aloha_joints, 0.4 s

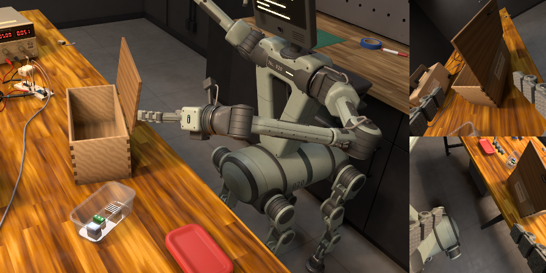R joints 138 52 -60 110 -48 97 29, 307 -103 370, 40 50 -77, 81 -58 4, 116. L joints 101 54 -83 69 -29 63 -81, 696 198 221, 33 -90 -30, -91 -22 -34, 116. Torso joints 293. Camera 1111 1020 752, -47 -70 -54, -85 53 5
[1.756, 0.939, -1.449, 1.202, -0.515, 1.107, -1.422, 1.00, 2.410, 0.900, -1.045, 1.924, -0.834, 1.691, 0.505, 1.00, 0.293]

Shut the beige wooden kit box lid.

[1.767, 0.920, -1.487, 1.198, -0.510, 1.084, -1.472, 1.00, 2.410, 0.900, -1.044, 1.922, -0.834, 1.691, 0.504, 1.00, 0.293]
